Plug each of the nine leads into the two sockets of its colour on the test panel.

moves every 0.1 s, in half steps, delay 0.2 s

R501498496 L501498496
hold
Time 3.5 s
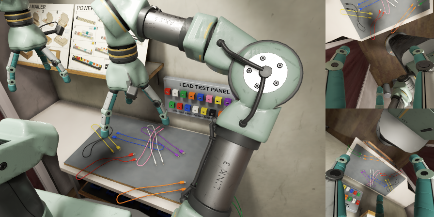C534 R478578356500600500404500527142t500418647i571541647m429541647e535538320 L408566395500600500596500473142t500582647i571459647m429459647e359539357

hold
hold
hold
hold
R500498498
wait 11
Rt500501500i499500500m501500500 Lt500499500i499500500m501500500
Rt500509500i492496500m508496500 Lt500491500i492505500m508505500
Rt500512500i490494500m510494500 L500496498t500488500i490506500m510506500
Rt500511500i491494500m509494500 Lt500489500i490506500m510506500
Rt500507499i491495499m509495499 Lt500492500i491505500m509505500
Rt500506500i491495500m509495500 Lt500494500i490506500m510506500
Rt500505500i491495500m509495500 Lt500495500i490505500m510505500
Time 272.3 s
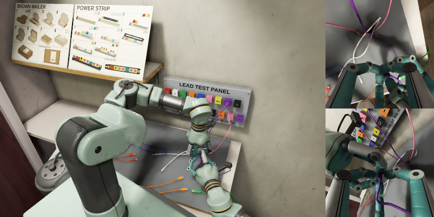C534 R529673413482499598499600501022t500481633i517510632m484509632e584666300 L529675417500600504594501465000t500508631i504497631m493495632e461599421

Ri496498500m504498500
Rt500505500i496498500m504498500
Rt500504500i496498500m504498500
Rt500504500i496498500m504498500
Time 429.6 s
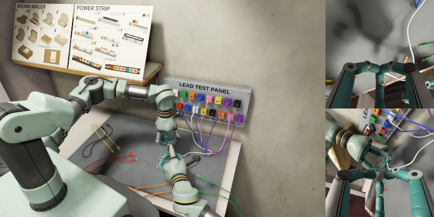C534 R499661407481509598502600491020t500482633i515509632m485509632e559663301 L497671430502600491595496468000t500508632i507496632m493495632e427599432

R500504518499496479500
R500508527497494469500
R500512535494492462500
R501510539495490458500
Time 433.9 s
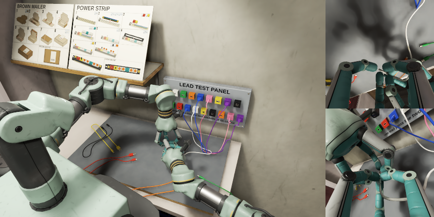C534 R498669425479520596537592489003t500491632i508505632m492505632e560653319 L497671430502600491595496468016t500516632i513492632m486492632e427599432

L498492501
L496486507
L495478513504500501500
L490472518508500502500
L471472518514500501500
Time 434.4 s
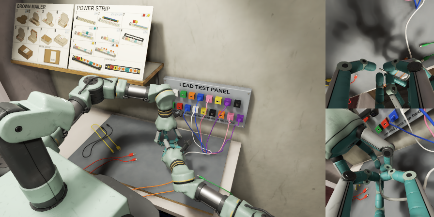C534 R498669425479520596537592489003t500491632i508505632m492505632e560653319 L497670430502600491594496468018t500517632i515491632m485491632e427599432

L449474517516500502500
L412480519514500501500
R498496500 L382486522
R497490505501504502500 L359490525
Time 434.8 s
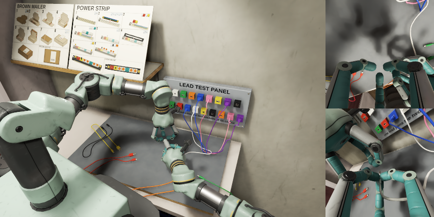C534 R498669425479520596537592489003t500491632i508505632m492505632e560653319 L493666434501600498595499467018t500517632i515491632m485491632e424595432

R495478513503512507500 L350492527
R490460524505524513500 L348492526
R485440538508536518500 L348492526
R482422549511548525500 L351492525
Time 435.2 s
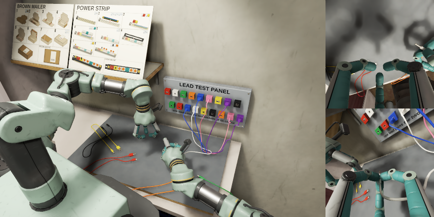C534 R498667426482519597535593489003t500491632i508505632m492505632e559654319 L471665438501600501595499467019t500517632i515491632m485491632e404593436

R478408559514556528500i485491486m515492487 L355494524
R479400565518562531500t500511492i483490484m516491485 L379494519
R480398567520562529500t500512491i482490482m518490483 L407496513
R488406571521558525500t500513490i481489481m519489482 L445496508
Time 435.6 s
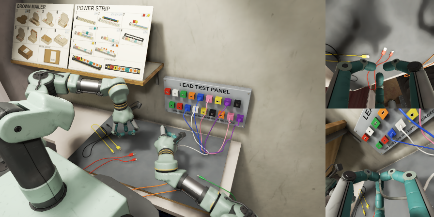C534 R496655435505512599520597487003t500491632i508505632m492505632e548661330 L448664442501600500595499467019t500517632i515491632m485491632e381592434

R497418573520550521500
R512438581515536516500
R523456587510524510500
R535472590t500511492i483490483m517490484
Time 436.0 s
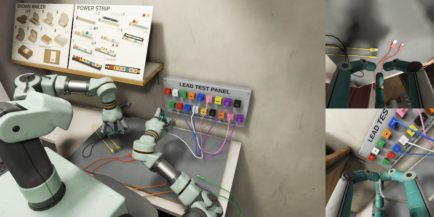C534 R494641447533504594503600494003t500491632i508505632m492505632e525667346 L438664444501600500594499467019t500517632i515491632m485491632e369593432

R539482589503506503500t500512491i482489482m518490483 L501496496
R537488578t500513491i481489481m519489482
R533492563
R521494542
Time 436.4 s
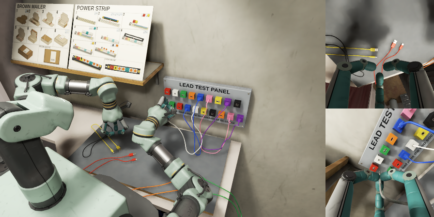C534 R500637461540503591499600497003t500491632i508505632m492505632e518659355 L438664444500600500595500467019t500517632i515491632m485491632e370593432

R513496525t500511492i482490483m517490484
Rt500508494i486492487m514492488
R503498503
hold
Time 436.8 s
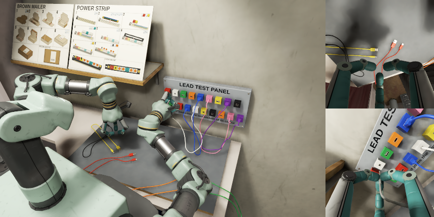C534 R503637469540503591499600498003t500491632i508505632m492505632e518654359 L438664444500600500595500467019t500517632i515491632m485491632e369593432

hold
hold
R501496496
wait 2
R503494495 L503496497
R504494493
hold
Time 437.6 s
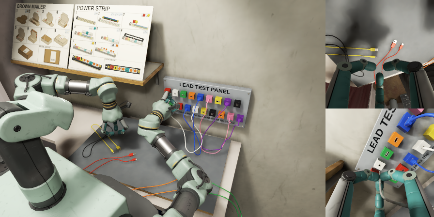C534 R503637469540503591499600498003t500491632i508505632m492505632e518653359 L438664444501600500595500467019t500517632i515491632m485491632e369593432

hold
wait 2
R503498505
R507496512
R511496523
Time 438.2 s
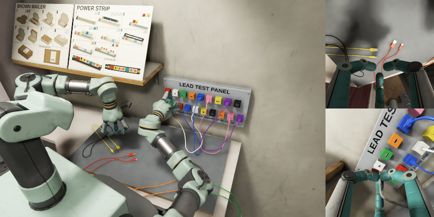C534 R504636469540503591499600498003t500491632i508505632m492505632e519653359 L438663444500600500595500467019t500517632i515491632m485491632e370593432

R514494528
R515496526
R512496521
R510496517
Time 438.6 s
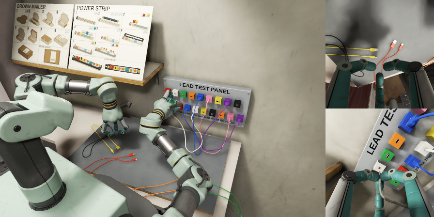C534 R505636472540503591499600498003t500491632i508505632m492505632e518651360 L438663444500600500595500467019t500517632i515491632m485491632e370593432

R510496517
R512498519
R512496521
R515496524t500510494i484491486m516492487
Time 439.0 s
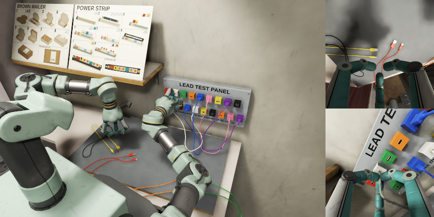C534 R507636476540503591499600498003t500491632i508505632m492504632e517649362 L438663444500600500595500467019t500517632i515491632m485491632e370593432

R513496524t500512493i483490484m517491485
R513498522t500513491i482489483m519490482
R512498519500500498500t500514489i482489484m519490483
R508498510t500514490
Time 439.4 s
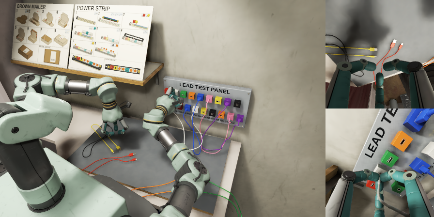C534 R508636478540503591499600498003t500491631i508505631m491504631e516647363 L438663443501600500595500467019t500517632i515491632m485491632e370593432

R506498508
R505498503
R504498501
R502498499 L500498498
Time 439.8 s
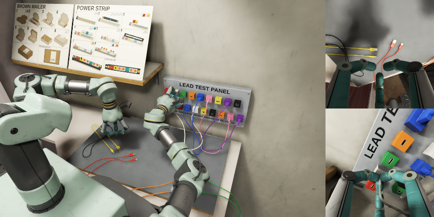C534 R508636479540502592499600498003t500491631i508505631m491505631e516646363 L438663443501600500595500467019t500517632i515491632m485491632e370593432

hold
hold
hold
Rt500510493i486491488m515492488
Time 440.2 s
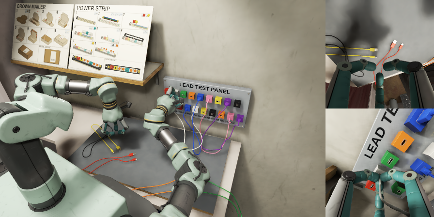C534 R508636479540502592500600498003t500491631i508505631m492505631e516646363 L438664444500600500595500467019t500517632i515491632m485491632e370593432

Rt500504498i495497497m506497497
Rt500499500i501500500m499500500
Rt500498500i502501500m498501500
Rt500496500i503502500m497502500
Rt500496500i503502500m497502500
Rt500494501i505503501m495503501
hold
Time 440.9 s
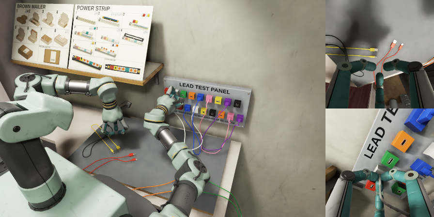C534 R509636479540502591499600498007t500489631i510506631m490506631e516646363 L438664444501600500595500467019t500517632i515491632m485491632e370593432

Ri503501501
hold
Ri501500500
hold
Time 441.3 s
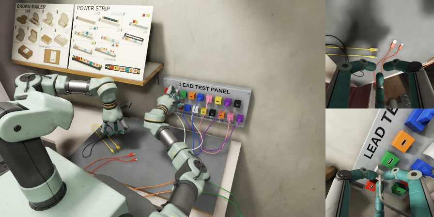C534 R509636479540502591500600498018t500483632i514509632m485508632e517646363 L438663444500600500595500467019t500517632i515491632m485491632e370593432

hold
R498496491
R494494482
R485492466502502500500
R477488448e508524485
R468482425504504499500e509536478
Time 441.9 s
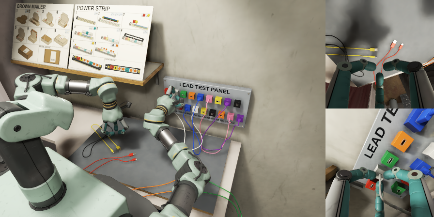C534 R508636478540502591500600498019t500482632i515509632m485509632e517647363 L438663444501600500595500467019t500517632i515491632m485491632e370593432

R460478407
R451478390
R452478378
R471482376
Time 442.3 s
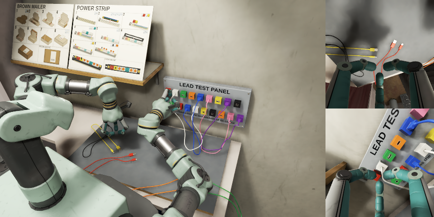C534 R503634467542501591500600499019t500482632i515509632m485509632e518652359 L438663444501600500595500467019t500517632i515491632m485491632e370593432

R500490377500498500500 L503498497t500502500i501500500m499500500
R547500386498496500500 L515500489500508500500
R586510393498492501500 L534504477500518500500
R614516397496490501500 L567510460500538500500
